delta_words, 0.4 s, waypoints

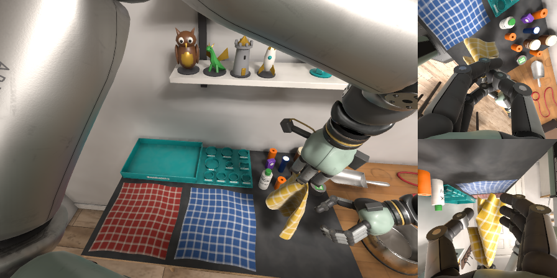R 336 534 215, -85 51 9, -10 0 -99, 43, tips 0 -33 144, 23 29 146, 0 28 146, -23 28 146. L 223 350 248, 1 98 17, 68 -13 72, 0, tips 0 6 143, 23 14 138, 0 -7 149, -23 15 139. Base. Camera 651, 0 69 72, 100 0 0

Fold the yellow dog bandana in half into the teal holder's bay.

R left 3 up 3 near 5 tipleft 3 open 4t500500501i500502500m500503500r500503500 L up 7 away 2 cw 12 tipleft 2t500475483i500500500m500524488r500500500 B500500500
